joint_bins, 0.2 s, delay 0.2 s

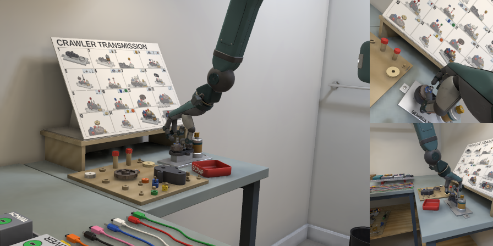R joints 12 64 100 -23 7, 633 -106 60, 6 6 -100, 95 -31 4, 14, tips 17 27 107, 17 67 108, 6 44 71. Torso joints 852. Base. Camera 125 1036 336, 39 -91 -17, -92 -40 5

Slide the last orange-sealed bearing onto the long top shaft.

114 126 127 132 128 36 128 128 128 128 128 128 128 128 128 128 128 128 128
